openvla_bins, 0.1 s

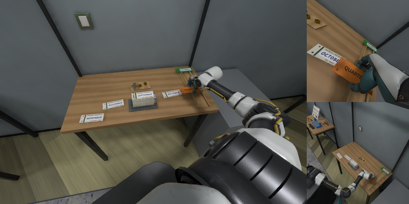R 263 -94 855, -8 65 76, -18 -75 63, 53, tips 15 10 124, 21 79 126, 4 79 126, -13 77 122, -28 75 109. Base. Head -34 49. Camera 662, 1 -64 -77

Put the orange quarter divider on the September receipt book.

110 128 120 128 128 128 102 128 128 128 128 128 128 128 128 128 128 128 128 128 128 128 128 128 128 128 128
